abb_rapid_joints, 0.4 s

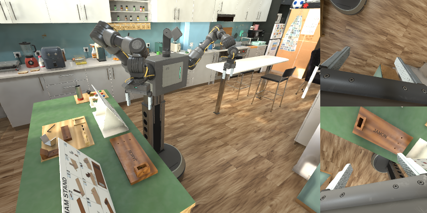R joints -6 137 9 115 -66 41 11, 380 -480 1234, 0 0 -100, -87 -50 0, 110. L joints -4 129 12 129 -67 33 142, 344 454 1190, 0 0 -100, 0 100 0, 110. Torso joints 794. Base. Camera 1024 -885 1638, -67 57 -48, 64 77 1
T_ROB_R: MoveAbsJ [-6.2,136.8,8.9,115.4,-65.5,40.8,11.3], vmax, fine, tool0;
T_ROB_R: g_MoveTo 110.0;
T_ROB_L: MoveAbsJ [-4.3,129.4,12.3,128.8,-67.0,33.4,141.7], vmax, fine, tool0;
T_ROB_L: g_MoveTo 110.0;
Set_torso [793.8];
Set_base [0.0,0.0,0.0];

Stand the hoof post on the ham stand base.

T_ROB_R: MoveAbsJ [-1.4,132.9,0.5,111.8,-69.3,40.4,7.0], vmax, fine, tool0;
T_ROB_R: g_MoveTo 70.0;
T_ROB_L: MoveAbsJ [-4.2,129.5,12.4,129.0,-67.0,33.5,142.0], vmax, fine, tool0;
